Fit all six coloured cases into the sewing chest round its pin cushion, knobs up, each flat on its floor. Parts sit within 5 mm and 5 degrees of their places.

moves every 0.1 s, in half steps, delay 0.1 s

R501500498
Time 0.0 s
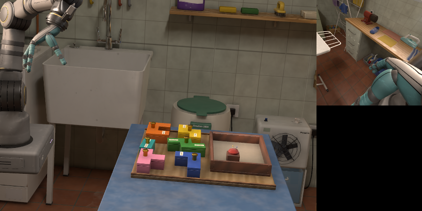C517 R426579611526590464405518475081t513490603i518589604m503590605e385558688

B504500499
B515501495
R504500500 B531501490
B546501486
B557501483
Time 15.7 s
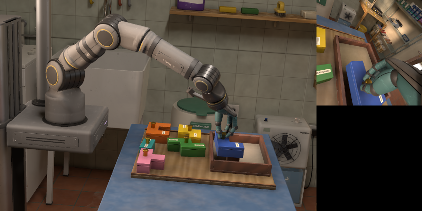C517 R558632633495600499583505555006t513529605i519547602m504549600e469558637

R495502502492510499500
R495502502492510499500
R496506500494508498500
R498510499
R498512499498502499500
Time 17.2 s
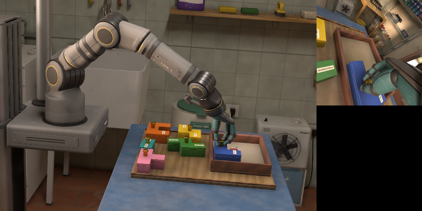C517 R557638633496600494586507550006t513529605i519547602m504549600e469557638

R500514500
R498514499
R498514499
R498512499
hold
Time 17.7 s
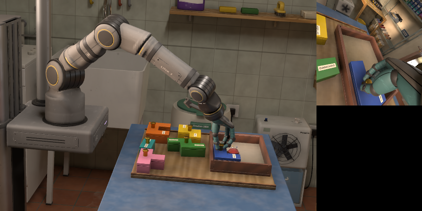C517 R557642633496600494586507550006t513529605i519547602m504549600e470558638

R500502500
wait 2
Rt500507498i500497499m500496498
Rt500501500i500500501m500499500
Rt500499500i500501500m500501500
Rt500498500i500502500m500502500
Rt500498500i500503500m500503500
Rt500497500i500503500m500503500
R501494498t500487499i500512502m500511503
R501484498t500485499i499512503m500511504
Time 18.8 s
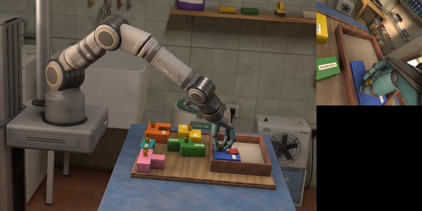C517 R557642633496600494586507550012t512526605i519550602m504552601e470558637

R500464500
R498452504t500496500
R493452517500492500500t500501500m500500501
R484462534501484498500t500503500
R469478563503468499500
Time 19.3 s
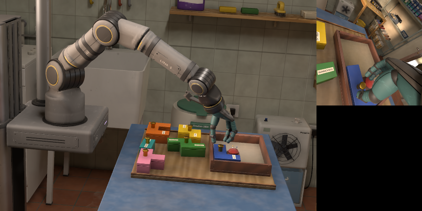C517 R556635635496600494585507552035t512515604i518561605m504562605e468556639

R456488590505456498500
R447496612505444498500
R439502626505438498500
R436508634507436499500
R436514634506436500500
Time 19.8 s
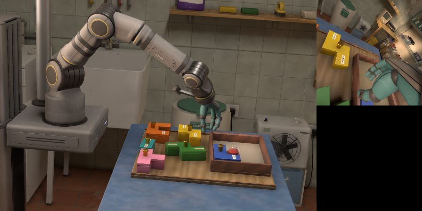C517 R547633655500600496563504577033t513516604i518561605m504562605e464551641

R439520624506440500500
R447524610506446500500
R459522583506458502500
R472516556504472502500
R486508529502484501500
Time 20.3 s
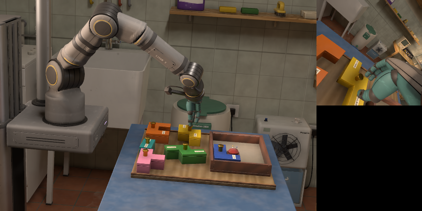C517 R536637678500600500529500596033t513516604i518561605m504562605e464550642

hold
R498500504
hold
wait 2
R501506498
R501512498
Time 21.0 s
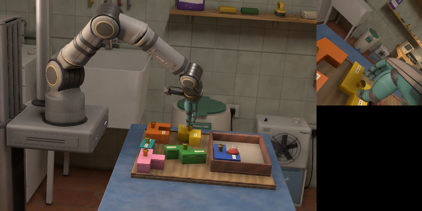C517 R535638681500600500525500597033t513516604i518561605m504562605e465551642

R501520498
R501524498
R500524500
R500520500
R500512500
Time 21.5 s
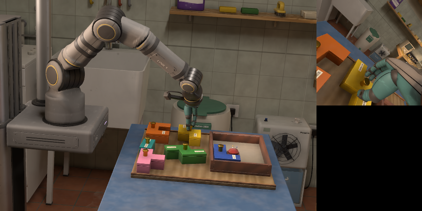C517 R535642681500600500525500597033t513516604i518561605m504562605e467553641

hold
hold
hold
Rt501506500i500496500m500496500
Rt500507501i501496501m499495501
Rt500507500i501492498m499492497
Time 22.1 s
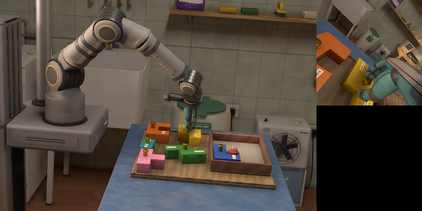C517 R535644681500600500525500597029t513519604i518560605m504560605e468553641

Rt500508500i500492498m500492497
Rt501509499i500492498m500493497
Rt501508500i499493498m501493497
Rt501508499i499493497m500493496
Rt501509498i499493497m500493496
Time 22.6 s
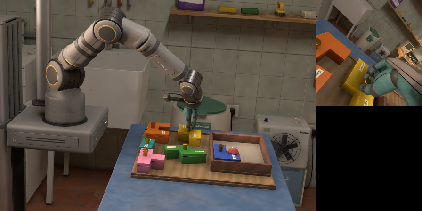C517 R535644681500600500525500597009t513529605i519550603m504550602e468553641

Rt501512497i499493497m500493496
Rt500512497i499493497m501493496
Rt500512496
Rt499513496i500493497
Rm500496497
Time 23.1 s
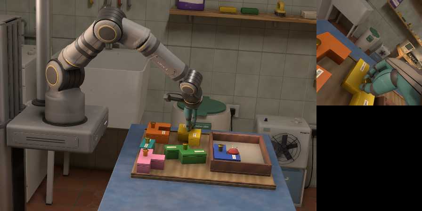C517 R535644681500600500525500597006t514529605i518548602m504548600e468553641

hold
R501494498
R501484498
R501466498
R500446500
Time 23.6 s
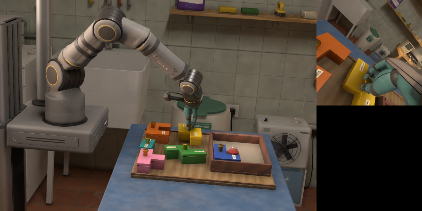C517 R535642681500600500525500597006t513530605i519548602m503549600e467553641

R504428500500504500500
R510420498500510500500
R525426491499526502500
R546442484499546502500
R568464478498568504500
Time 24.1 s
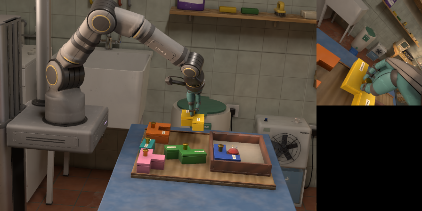C517 R537628680500600500533500595006t512530605i519548602m503549600e462548645

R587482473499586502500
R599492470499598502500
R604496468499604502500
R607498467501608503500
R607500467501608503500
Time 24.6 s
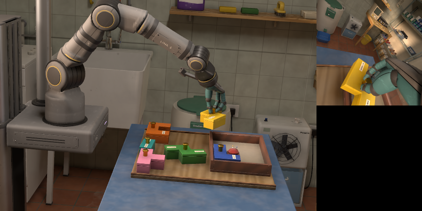C517 R555625674497600500582503557006t512530605i519548602m503549600e464546652

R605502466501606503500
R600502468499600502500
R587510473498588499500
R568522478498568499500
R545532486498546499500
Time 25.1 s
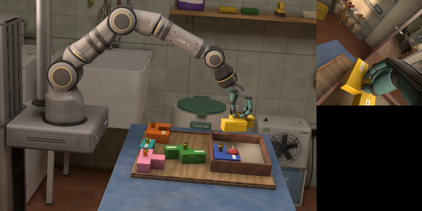C517 R575626668496600504599505490006t512530605i519548602m503549600e475552667

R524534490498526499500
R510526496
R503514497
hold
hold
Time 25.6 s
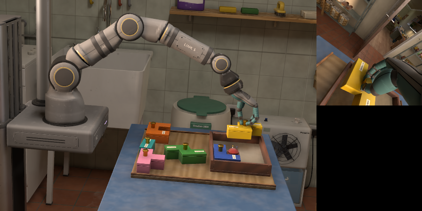C517 R580632667496600504597504475006t512530605i519548602m503549600e481559673

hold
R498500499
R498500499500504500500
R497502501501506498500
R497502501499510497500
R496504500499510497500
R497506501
